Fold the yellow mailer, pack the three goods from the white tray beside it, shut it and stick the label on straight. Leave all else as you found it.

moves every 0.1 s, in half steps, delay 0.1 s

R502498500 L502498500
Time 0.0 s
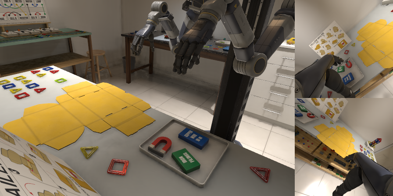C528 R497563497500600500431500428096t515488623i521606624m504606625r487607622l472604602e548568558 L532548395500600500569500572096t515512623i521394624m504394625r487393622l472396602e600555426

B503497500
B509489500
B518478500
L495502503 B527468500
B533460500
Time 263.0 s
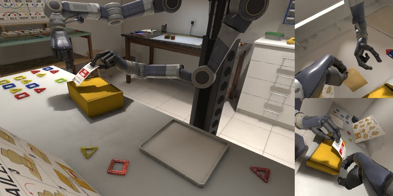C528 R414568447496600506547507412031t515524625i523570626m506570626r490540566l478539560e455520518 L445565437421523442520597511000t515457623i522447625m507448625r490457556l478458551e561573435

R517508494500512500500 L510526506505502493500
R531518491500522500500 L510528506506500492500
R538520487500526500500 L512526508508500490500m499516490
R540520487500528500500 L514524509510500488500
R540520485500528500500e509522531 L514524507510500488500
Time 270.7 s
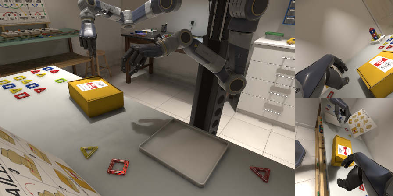C528 R433562480499600506519507402042t515519625i523576626m506575626r490540566l478539560e469531560 L482561413446582478570557542016t515469624i523438626m506438626r490460566l479461560e593579438

hold
hold
hold
hold
hold
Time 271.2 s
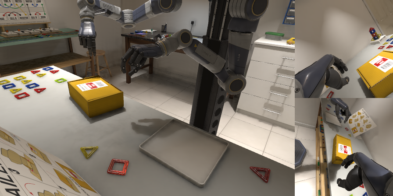C528 R432561482499600507519507402042t515519625i523576626m506575626r490540566l478539560e470530561 L482561413446582478570557542016t515469624i523438626m506438626r490460566l479461560e593579438

hold
hold
hold
hold
hold
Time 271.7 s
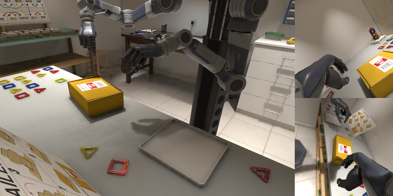C528 R432561482499600507519507402042t515519625i523576626m506575626r490540566l478539560e469530561 L482561413446582478570557542016t515469624i523438626m506438626r490460566l479461560e593579438

done
